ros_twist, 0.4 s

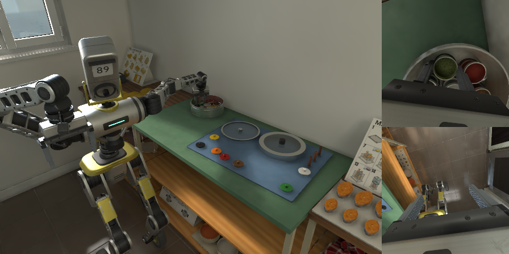R 386 -254 1202, 0 0 -100, 0 -100 0, 110. L -204 766 868, -21 12 -97, 50 87 0, 53. Base. Camera 1099 -385 1641, -68 55 -49, 64 76 -4

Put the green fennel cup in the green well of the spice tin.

right_twist: {linear: {x: 0.000, y: 0.000, z: 0.000}, angular: {x: 0.00, y: 0.00, z: 0.00}}
right_gripper: {position: 0.110}
left_twist: {linear: {x: -0.001, y: 0.000, z: -0.009}, angular: {x: 0.00, y: 0.00, z: 0.00}}
left_gripper: {position: 0.044}
cmd_vel: {linear: {x: 0.000, y: 0.000}, angular: {z: 0.000}}
